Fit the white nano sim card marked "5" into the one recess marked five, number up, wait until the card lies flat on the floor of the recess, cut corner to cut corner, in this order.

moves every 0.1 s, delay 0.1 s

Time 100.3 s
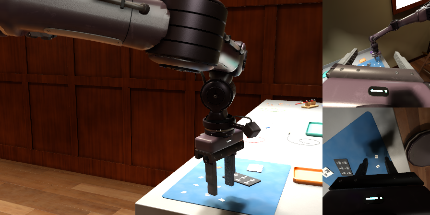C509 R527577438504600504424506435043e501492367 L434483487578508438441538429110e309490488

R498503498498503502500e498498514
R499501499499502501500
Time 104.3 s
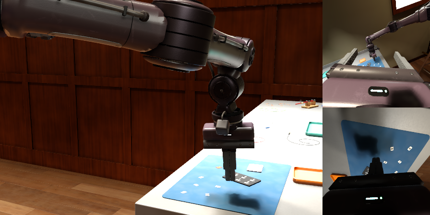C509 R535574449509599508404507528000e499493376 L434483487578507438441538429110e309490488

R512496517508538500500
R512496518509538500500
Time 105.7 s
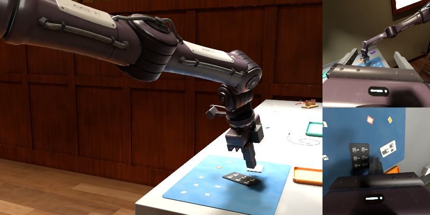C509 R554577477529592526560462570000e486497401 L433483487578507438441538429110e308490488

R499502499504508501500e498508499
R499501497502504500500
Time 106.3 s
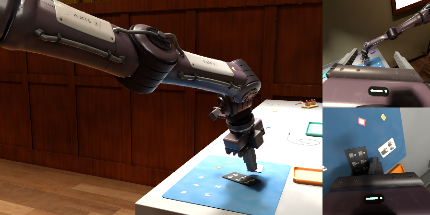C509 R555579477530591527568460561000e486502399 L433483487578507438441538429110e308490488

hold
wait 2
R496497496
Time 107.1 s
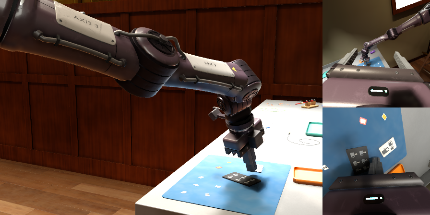C509 R555578477531591527569460560000e487504397 L433483487578507438441538429110e308490488

R497501498
R497504498e496504503
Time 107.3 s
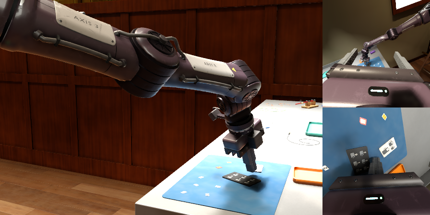C509 R555579477531591526569460560000e486504397 L433483487578507438441538429110e308490488

R496505497
R495504496
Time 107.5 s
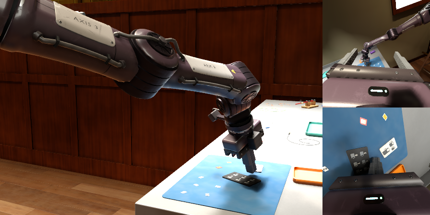C509 R554579477531591526569460560000e486505397 L433483487578507438441538429110e308490488

R495501495
R494500494e500509493
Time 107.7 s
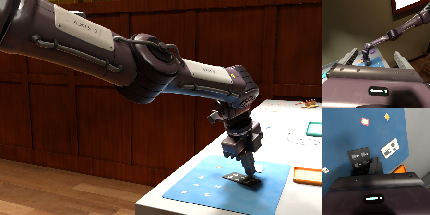C509 R554581477530591526569460560000e486506396 L434483487578507438441538429110e308490488

R493499493e500511492
R492499492e500510491
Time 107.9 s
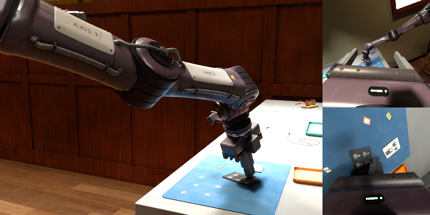C509 R553581476531591527569459560000e486509394 L433483487578507438441538429110e308490488

R491500492e499510491
R490500491e499510491
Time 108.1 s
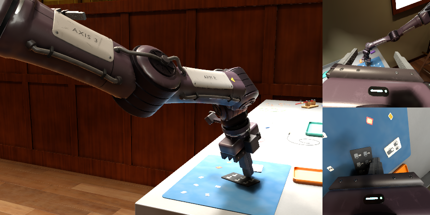C509 R552581474531591527569459560000e487511390 L433483487578507438441538429110e308490488

R489501490e498511491 L499500499
R490501491e497511491
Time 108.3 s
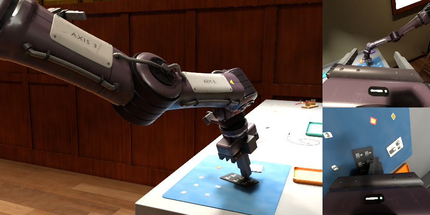C509 R550581473531591527569459560000e487514387 L433483487578507438441538429110e308490488

R490501492e497509493
R491500492e497508494
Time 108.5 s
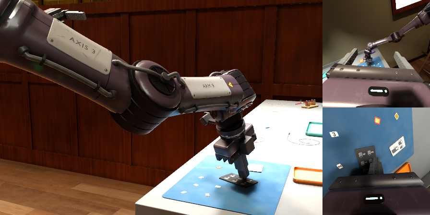C509 R548581472531591527569459560000e486517384 L433483487578507438441538429110e308490488

R493500493e497507497
R495501495e497505499
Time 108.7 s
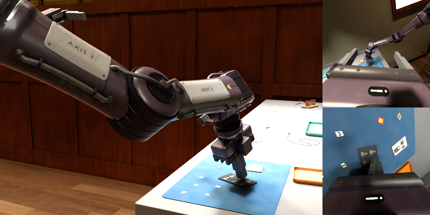C509 R546581470531591527569459560000e486519382 L433483487578507438441538429110e308490488

R496500497e497504501
Re496503503
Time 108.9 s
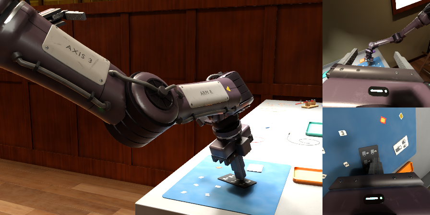C509 R545581469531591527569459560000e485521381 L433483487578507438441538429110e308490488

R499497500
R500494500
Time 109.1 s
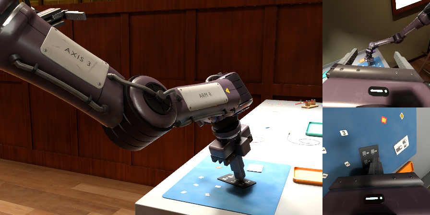C509 R545581469531591527569459560000e485522381 L433483487578507438441538429110e308490488

R499493499497500503500e497496514
R496495497494500507500e495491523
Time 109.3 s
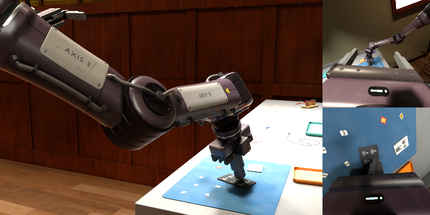C509 R545580469531591526569460560000e485522381 L433483487578507438441538429110e308490488

R493498496492500510500e498481529
R493498495490501512500
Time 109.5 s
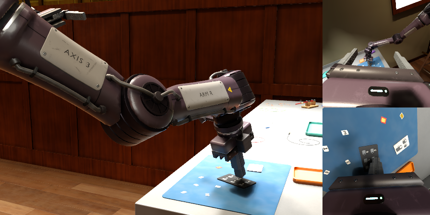C509 R545579468526594522571466562000e483521386 L433483487578507438441538429110e308490488

R493499495489500512500
R493499495490500511500
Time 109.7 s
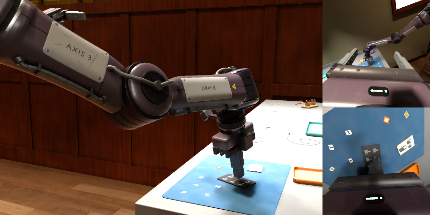C509 R544579467517597515574477564000e484515392 L433483487578507438441538429110e308490488

R494500494492500509500
R493501494494500507500
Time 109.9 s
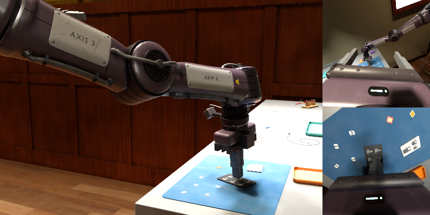C509 R543579467508599507575489565000e484506399 L434483487578507438441538429110e308490488

R493501495496500504500
R495500495497500502500e496501504
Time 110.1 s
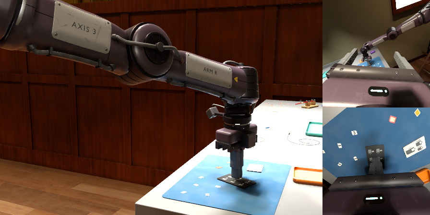C509 R542580466504600504575495566000e484499403 L433483487578507438441538429110e308490488

Re497506501
hold
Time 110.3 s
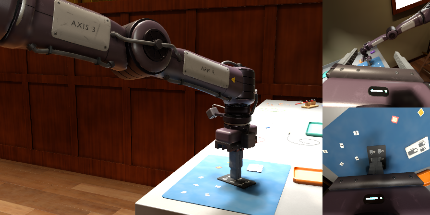C509 R541580466501600500575499566000e483499403 L433483487578507438441538429110e308490488

R498498497500500500500e498504501
hold
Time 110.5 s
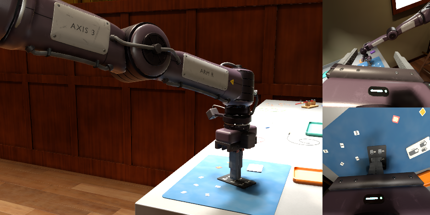C509 R541580466500600500575500566000e483500403 L433483487578507438441538429110e308490488

hold
hold
